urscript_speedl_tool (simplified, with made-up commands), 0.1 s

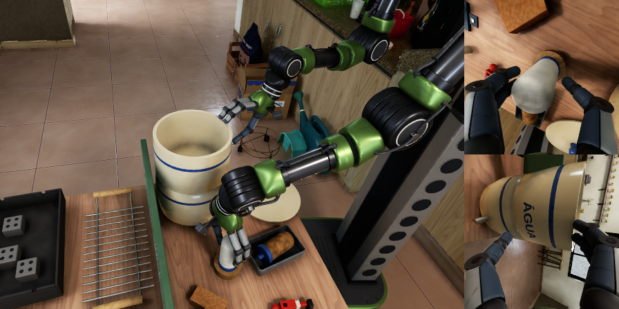R 55 560 733, -71 45 -54, -36 -89 -28, 96, tips 0 -57 146, 12 56 147, -12 56 147. L 66 723 448, 16 96 -22, -56 27 78, 66, tips 0 42 146, 12 -41 146, -12 -41 147. Base. Camera 806, 7 67 74, 100 -10 0

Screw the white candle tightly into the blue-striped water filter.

right: speedl(in_tool([0.000, 0.000, 0.000, 0.00, 0.00, 0.00]), a=5)
right: rq_move(92)
right: set_thumb([0.000, 0.000, 0.000])
right: set_index([0.000, 0.000, 0.000])
right: set_middle([0.000, 0.000, 0.000])
left: speedl(in_tool([0.000, 0.000, 0.000, 0.00, 0.00, 0.00]), a=5)
left: rq_move(154)
left: set_thumb([0.000, -0.061, -0.005])
left: set_index([0.000, 0.061, 0.000])
left: set_middle([0.000, 0.062, -0.005])
set_base([0.000, 0.000, 0.00])
